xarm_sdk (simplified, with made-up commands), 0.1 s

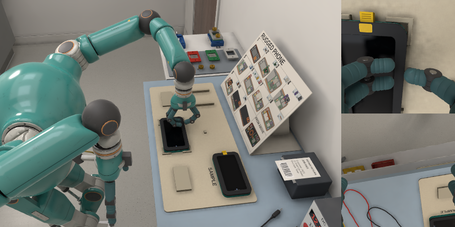R 343 -358 210, 0 0 -100, 0 100 0, 126, tips 0 -75 146, 12 74 147, -12 74 147. L 509 67 28, 0 -2 -100, 99 14 -1, 10, tips 0 16 129, 12 -12 130, -12 -12 130. Base. Camera 482 -786 834, -2 75 -66, 100 1 -1
right.set_servo_cartesian([342.9, -358.3, 209.7, 180.0, 0.0, -180.0])
right.set_gripper_position(850)
right.move_thumb(0.0, -74.9, 145.6)
right.move_index(11.5, 73.6, 146.7)
right.move_middle(-11.5, 73.6, 146.7)
left.set_servo_cartesian([509.4, 66.6, 28.1, -179.6, 0.8, 98.0])
left.set_gripper_position(70)
left.move_thumb(0.0, 15.5, 129.3)
left.move_index(11.5, -12.0, 130.3)
left.move_middle(-11.5, -11.8, 130.3)
base.move(0.0, 0.0, 0.0)

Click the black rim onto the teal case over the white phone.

right.set_servo_cartesian([342.7, -358.3, 209.7, 180.0, 0.0, -180.0])
left.set_servo_cartesian([501.2, 57.0, 37.1, -179.7, 0.8, 97.9])
left.set_gripper_position(183)
left.move_thumb(0.0, 25.5, 130.3)
left.move_index(11.5, -23.0, 130.3)
left.move_middle(-11.5, -22.8, 130.3)
base.move(0.0, 0.1, 0.0)
